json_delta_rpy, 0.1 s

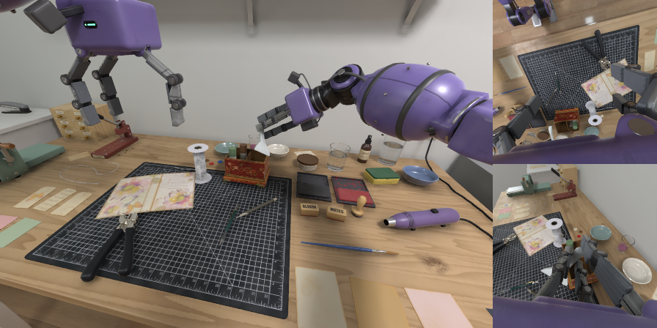R 835 92 215, 25 80 -55, 88 -42 -22, 13. L 533 266 318, 0 0 -100, 0 100 0, 128. Camera 240 19 434, 84 18 -51, 21 -98 0

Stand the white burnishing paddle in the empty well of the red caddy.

{"right": {"position": {"x": 4.8, "y": 6.4, "z": -0.6}, "rotation": {"roll": 1.4, "pitch": -9.5, "yaw": 3.6}, "grip": 0.01}}
